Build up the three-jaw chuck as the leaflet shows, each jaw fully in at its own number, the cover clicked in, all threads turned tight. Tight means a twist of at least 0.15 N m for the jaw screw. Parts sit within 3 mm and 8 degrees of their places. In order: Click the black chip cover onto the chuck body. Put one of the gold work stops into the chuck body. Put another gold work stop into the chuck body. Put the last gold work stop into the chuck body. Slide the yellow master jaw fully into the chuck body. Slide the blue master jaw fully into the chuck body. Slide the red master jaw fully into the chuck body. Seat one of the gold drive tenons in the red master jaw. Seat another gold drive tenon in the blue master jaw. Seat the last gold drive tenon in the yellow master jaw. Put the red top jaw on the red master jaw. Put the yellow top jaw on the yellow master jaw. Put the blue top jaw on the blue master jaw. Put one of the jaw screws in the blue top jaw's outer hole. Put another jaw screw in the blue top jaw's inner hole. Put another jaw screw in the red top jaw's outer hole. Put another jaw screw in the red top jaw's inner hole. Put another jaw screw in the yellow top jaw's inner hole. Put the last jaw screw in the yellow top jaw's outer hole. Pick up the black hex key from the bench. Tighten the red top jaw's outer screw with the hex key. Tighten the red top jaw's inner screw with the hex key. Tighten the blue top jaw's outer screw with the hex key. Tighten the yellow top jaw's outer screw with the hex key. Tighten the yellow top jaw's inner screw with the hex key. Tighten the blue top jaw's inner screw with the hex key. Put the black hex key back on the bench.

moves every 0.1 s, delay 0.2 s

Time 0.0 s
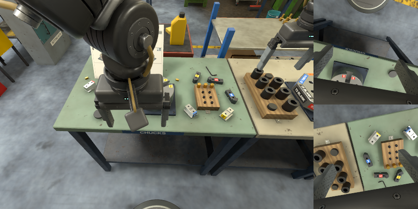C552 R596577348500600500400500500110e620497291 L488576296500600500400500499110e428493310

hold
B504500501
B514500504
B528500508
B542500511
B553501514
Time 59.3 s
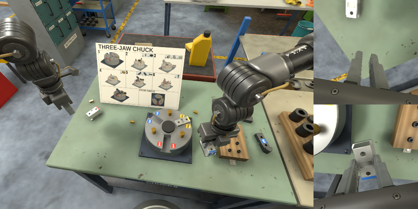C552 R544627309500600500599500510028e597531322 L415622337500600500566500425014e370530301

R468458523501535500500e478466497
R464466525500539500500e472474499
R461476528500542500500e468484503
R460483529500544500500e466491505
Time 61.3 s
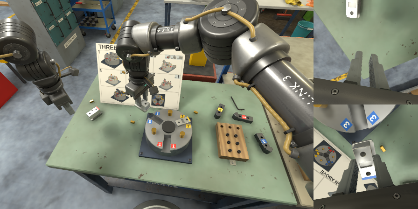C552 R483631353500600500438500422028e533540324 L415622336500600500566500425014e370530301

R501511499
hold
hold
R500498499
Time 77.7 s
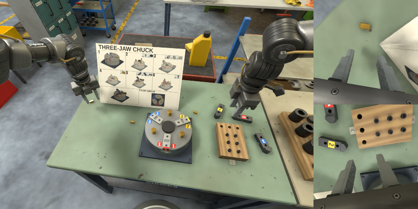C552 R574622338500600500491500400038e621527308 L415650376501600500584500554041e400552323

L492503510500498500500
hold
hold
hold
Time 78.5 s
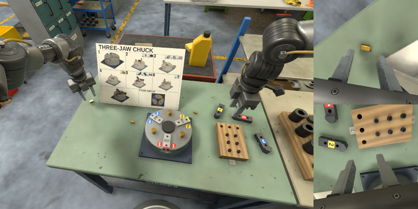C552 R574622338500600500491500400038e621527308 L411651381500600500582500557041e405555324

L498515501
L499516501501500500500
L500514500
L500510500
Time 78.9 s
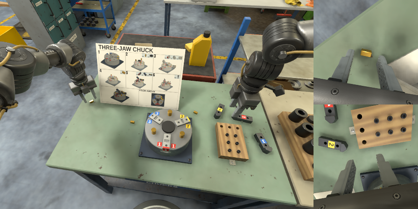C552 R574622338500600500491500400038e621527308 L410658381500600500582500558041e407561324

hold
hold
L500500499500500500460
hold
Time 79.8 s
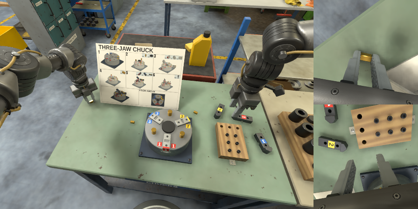C552 R574622338500600500491500400038e621527308 L410660381500600501582500558019e407562324

hold
L502494498
L505488495500501500500
L513484488500503500500
L521485479500506500500
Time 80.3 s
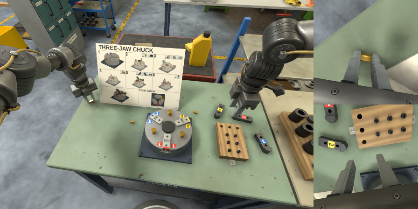C552 R574622338500600500491500400038e621527308 L410658380500600501582500557019e406560324

L531485469499508500500
L537483463499509500500
L542482460499510500500
L542481459500510500500
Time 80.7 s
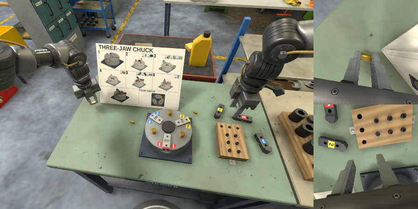C552 R574622338500600500491500400038e621527308 L421652370499600501587500549019e398553322

L543481459500511499500
L542482459499511499500
L542482459499511500500
L543482458499511500500
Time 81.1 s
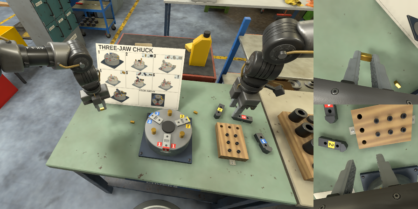C552 R574622338500600500491500400038e621527308 L437645355500600501593500537019e395547321

L543482459499510500500
L544482459499510500500
L544482459499510500500
L544483460499511500500e536482509
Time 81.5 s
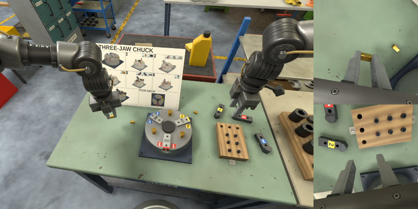C552 R574622338500600500491500400038e621527308 L454638339500600501597500523019e401543323

L546485462499511500500e545476509
L549488465499511500500e550482509
L553492470499511500500e553491508
L556496474499511499500e558498505
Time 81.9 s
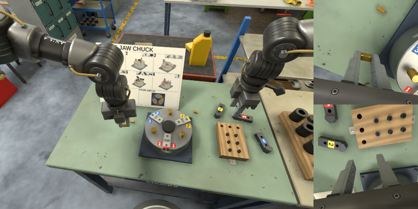C552 R574621338500600500491500400038e621527308 L471632325500600501600500509019e417536326

L558500480500511500500
L557503484500510500500
L552505489500509500500
L544506492500507499500
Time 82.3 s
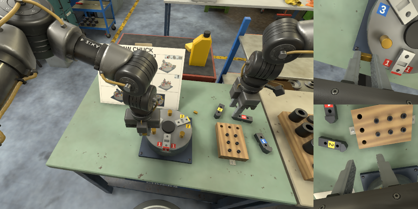C552 R574622338500600500491500400038e621527308 L493632316499600500600501495019e440536328

L533505495500505499500
L523504497500504499500
L512501499
hold
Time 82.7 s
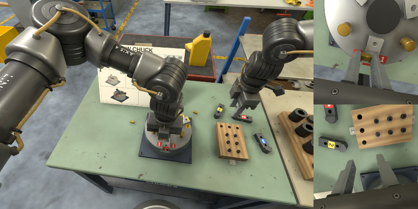C552 R574622338500600500491500400038e620527308 L506634314500600500599500487019e451539327

hold
hold
hold
L500503500
L500506500
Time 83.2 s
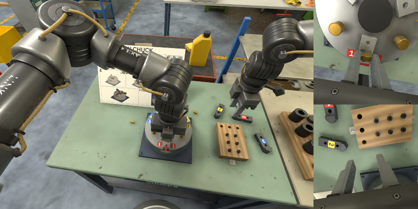C552 R574622338500600500491500400038e621527308 L508634314500600500599500486019e455539326

L500508500
L500508500501500500500
L500508500
L500507499
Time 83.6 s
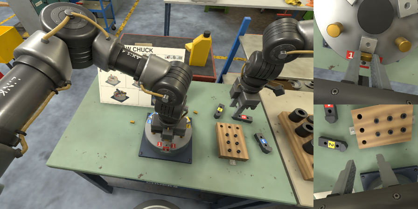C552 R574622338500600500491500400038e621527308 L508636314500600500599500486019e455540326

L500505500
hold
hold
L500503500
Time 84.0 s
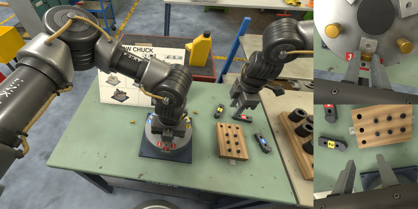C552 R574622338500600501491501400038e621527308 L509637314500600501599500486019e456542327

L500501500499500500510
L500500500499500500509
hold
hold
hold
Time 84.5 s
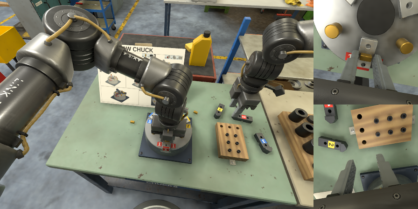C552 R574622338500600500491500400038e621527308 L509637314500600500599500486028e455542326

L499498500
L499496500
L500495500
L500495499
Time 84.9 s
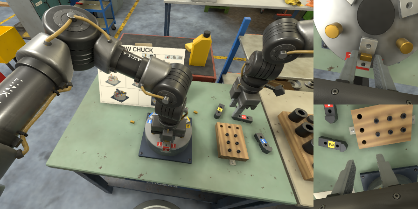C552 R574622338500600500491500400038e621527308 L508637314500600500599500486028e455542326

L500496499
hold
hold
L500501500500500500472
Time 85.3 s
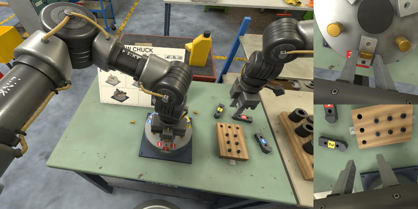C552 R574622338500600500491500400038e621527308 L509635314500600500599500486028e455540326

hold
hold
hold
hold
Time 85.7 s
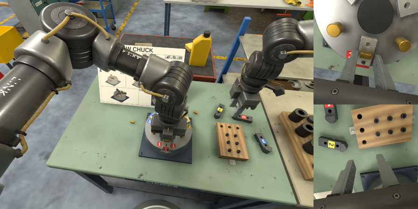C552 R574622338500600500491500400038e621527308 L509635314500600500599500486014e455540326

hold
hold
L499503500
L499507500
L500510500
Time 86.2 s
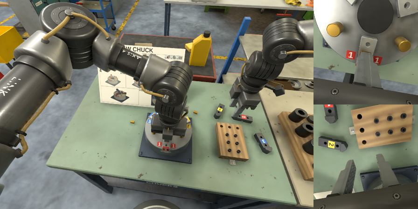C552 R574622338500600500491500400038e621527308 L509635314500600500599500486000e455541326

L500512500
L500515500
L500517501
L500517501
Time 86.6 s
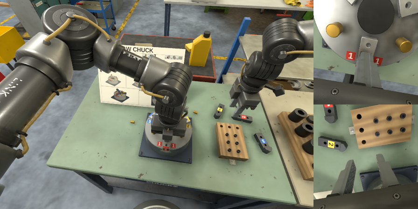C552 R574622338500600501491501400038e621527309 L509637314500600501599500486000e455542327

hold
hold
hold
L500511501
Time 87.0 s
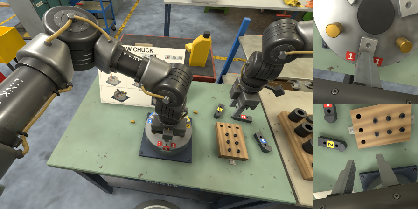C552 R574622339500600501491501400038e621527309 L509637315500600501599500486000e456542327

L499504501500500500540
L494494506
L487485512500501500500e486484501
L474478522e470478503
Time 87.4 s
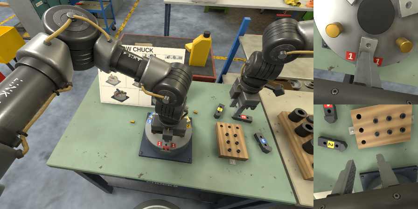C552 R574622338500600500491500400038e621527308 L509636314500600501599500486010e455541327

L463479530500502500500e461479503
L456485536500502500500e453485503
L453493540500503500500e454490501
L454505540499502500500
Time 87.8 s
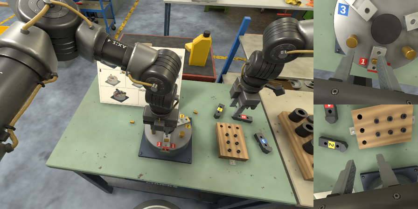C552 R574622338500600500491500400038e621527308 L498629323500600501599500484040e441534328

L456516539499502500500
L462529533500502500500
L467540527
L474542521501501500500
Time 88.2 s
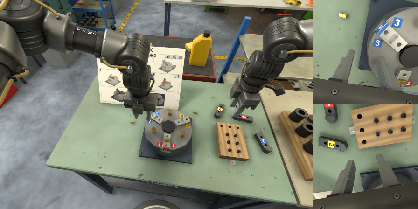C552 R574621338500600500491500400038e621526308 L483630336500600500598500482040e429534327

L480538517500501500500
L486529513
L490521509
L495511505
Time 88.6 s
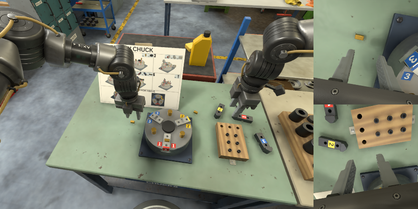C552 R574621338500600500491500400038e621527308 L471647346500600500598500479040e422546328

hold
hold
L500500499
hold
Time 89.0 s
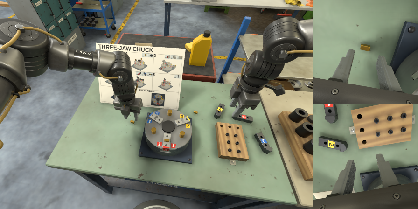C552 R574621338500600500491500400038e621527308 L469651348500600500598500479040e421548328

L500503500
L499508502
L499513502501500500500
L499515502
L500516501
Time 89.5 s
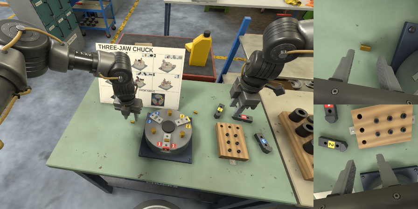C552 R574621338500600500491500400038e621527308 L469652348500600500598500479040e421549328

L500515501
L500512500
L499507500
hold
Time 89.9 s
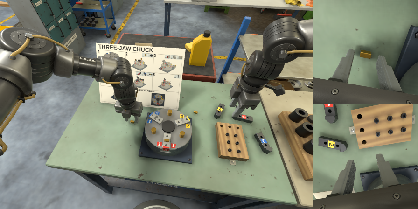C552 R574621338500600500491500400038e621527308 L469659349500600500598500479040e423555328

hold
L500499500500500500460
hold
hold
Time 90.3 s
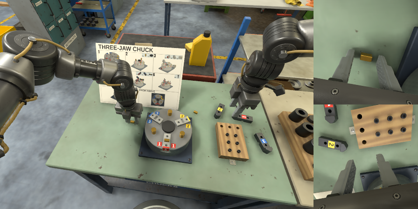C552 R574621338500600500491500400038e621527308 L469660349500600501598500479040e423555328

hold
hold
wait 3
L501494500
L502486499500498500500
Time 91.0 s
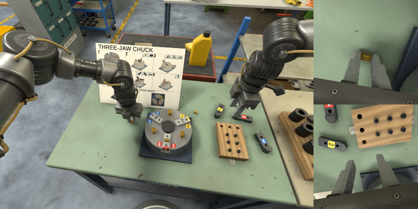C552 R574621338500600500491500400038e621527308 L469660349500600501598500479019e423555328

L507477498500492500500e503482501
Re500499500 L512470496500486500500e506480501
L519462494500480500500
L523457493499475500500
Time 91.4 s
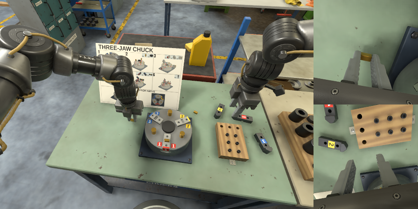C552 R574622338500600500491500400038e621527308 L471653348500600501599500488019e423550328

L528457492499470500500
L531463491499466500500
L535473490500462500500e528484500
L536483490500460500500e532486499
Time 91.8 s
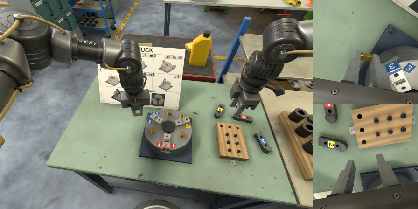C552 R574622338500600500491500400038e621527308 L481636345500600500596500526019e428542329

L534493491500463500500e531493499
L528501491499469500500e528496498
L520504494499477500500
L513504496500484500500
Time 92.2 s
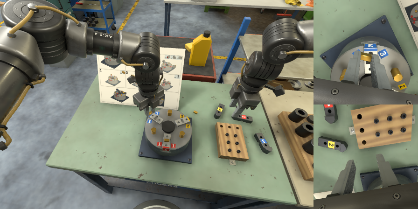C552 R574622338500600500491500400038e620527308 L494632342500600500573500568019e440539328

L507502498500491499500
hold
L500500500500499500500
hold
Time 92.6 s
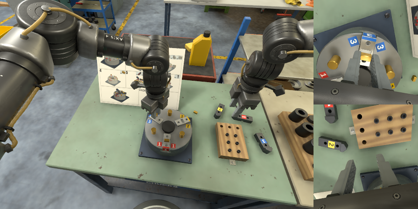C552 R574622338500600500491500400038e621527308 L498633341500600500562500579019e443539328

hold
L500503500
L499506500501500500500
L499508500
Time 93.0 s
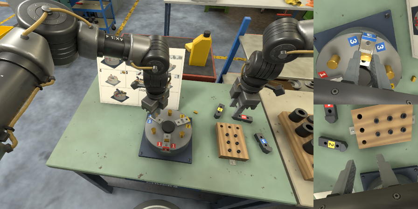C552 R574622338500600500491500400038e620527308 L498634341500600500562500579019e444540328

L499508500
L500508499
L500508499
hold
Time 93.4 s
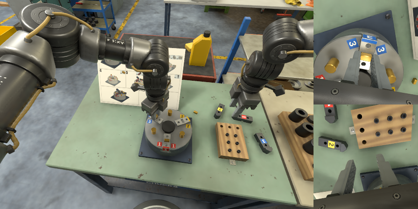C552 R574622338500600500491500400038e621527308 L498636341500600501562500579019e444541328

hold
L500505500
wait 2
L500503500
L500501500500500500510
